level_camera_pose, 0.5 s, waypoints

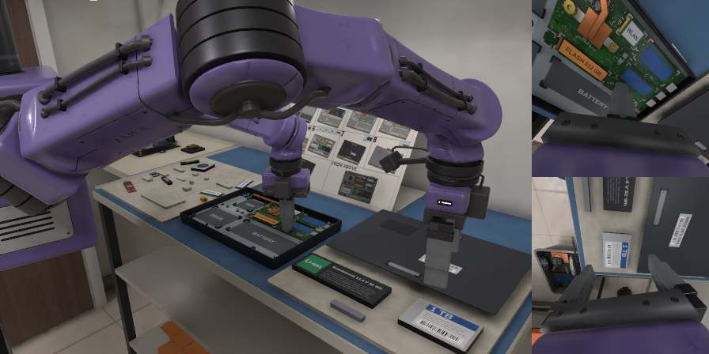R 241 328 516, 0 100 0, 52 0 86, 94. L 30 415 821, 0 100 0, 96 -1 -26, 0. Base. Camera 445, -2 35 94, 100 4 0
R560582379500600500552500586094 L508604455500600500596499474000 B500500500

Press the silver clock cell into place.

R560582378500600500552500586094 L507608455500600500596500473000
